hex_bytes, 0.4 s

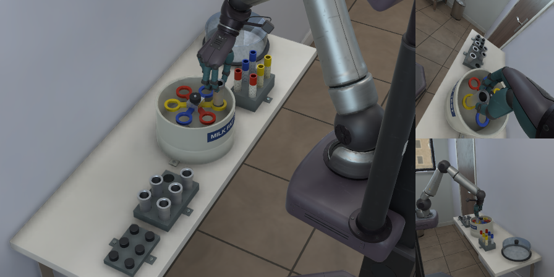R 25 1169 1379, -1 100 -1, -62 -1 -78, 27, tips 15 24 124, 24 65 125, 7 66 125, -10 43 56, -22 41 51. Base. Camera 1365, 0 71 71, 100 0 0

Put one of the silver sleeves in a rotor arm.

8018079A4800800800E05800800800800800800800800800800800800800800800800800800
